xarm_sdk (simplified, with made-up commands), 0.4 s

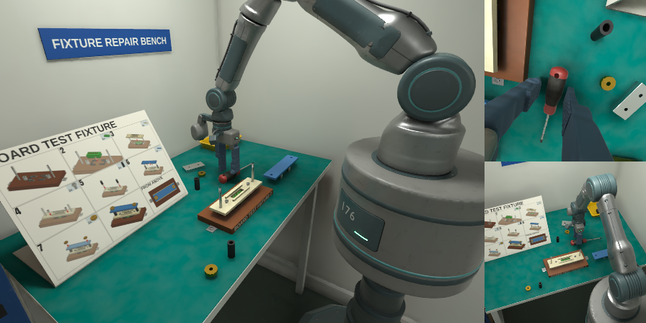R 374 -436 45, 0 0 -100, 56 -83 0, 42. Base. Camera 589 408 483, -29 -85 -43, -95 32 0
arm.set_servo_cartesian([374.1, -436.5, 45.0, -179.8, -0.2, 34.0])
arm.set_gripper_position(399)
base.move(0.0, 0.0, 0.0)

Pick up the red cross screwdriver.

arm.set_servo_cartesian([371.8, -432.8, 17.5, -180.1, -0.2, 34.1])
base.move(-0.1, 0.0, 0.0)
